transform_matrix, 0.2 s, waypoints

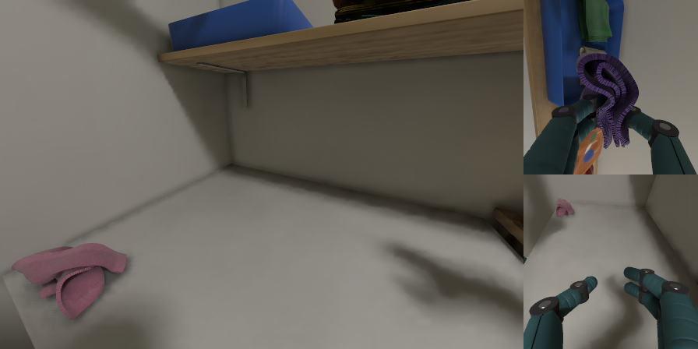R 452 -226 981, 16 80 -58, 99 -11 12, 35, tips 0 -26 146, 12 25 146, -12 26 147. L 577 256 1381, 86 1 -51, 51 1 86, 4, tips 0 14 145, 12 -8 148, -12 -7 147. Base. Head 26 24. Camera 192 41 1073, 82 40 -41, 43 -90 0
right matrix: -0.030 0.987 0.160 0.452 0.593 -0.111 0.798 -0.226 0.805 0.119 -0.581 0.981; gripper: 0.035; thumb: 0.000 -0.026 0.146; index: 0.012 0.025 0.146; middle: -0.012 0.026 0.147
left matrix: -0.012 0.505 0.863 0.577 1.000 0.009 0.009 0.256 -0.003 0.863 -0.505 1.381; gripper: 0.004; thumb: 0.000 0.014 0.145; index: 0.012 -0.008 0.148; middle: -0.012 -0.007 0.147
base: 0.000 0.000 0.000
head: 0.450 0.421

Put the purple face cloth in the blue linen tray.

right matrix: -0.032 0.987 0.160 0.451 0.592 -0.110 0.798 -0.226 0.805 0.120 -0.581 0.981; thumb: 0.000 -0.027 0.146
left matrix: -0.011 0.503 0.864 0.575 1.000 0.007 0.009 0.255 -0.001 0.864 -0.503 1.383; gripper: 0.000; thumb: 0.000 0.001 0.141; index: 0.012 0.004 0.143; middle: -0.012 0.004 0.143
base: 0.037 0.012 0.000
